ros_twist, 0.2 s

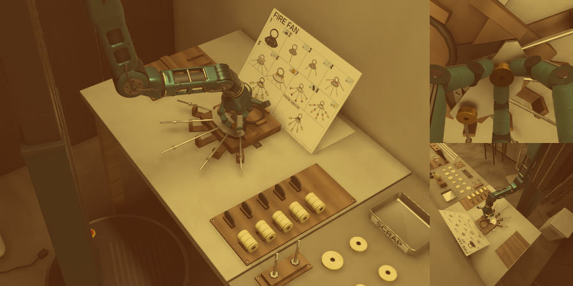R 447 47 62, -1 0 -100, -91 -41 1, 20, tips 0 -18 151, 16 9 151, -15 9 151. Base. Camera 13 -1200 1324, 20 67 -71, 96 -27 1

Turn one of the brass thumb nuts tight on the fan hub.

twist: {linear: {x: 0.001, y: 0.003, z: -0.001}, angular: {x: 0.02, y: -0.09, z: -0.70}}
gripper: {position: 0.005}
thumb: {thumb_x: 0.000, thumb_y: 0.000, thumb_z: 0.000}
index: {index_x: 0.001, index_y: -0.005, index_z: 0.002}
middle: {middle_x: 0.000, middle_y: 0.000, middle_z: 0.000}
cmd_vel: {linear: {x: 0.000, y: 0.000}, angular: {z: 0.00}}
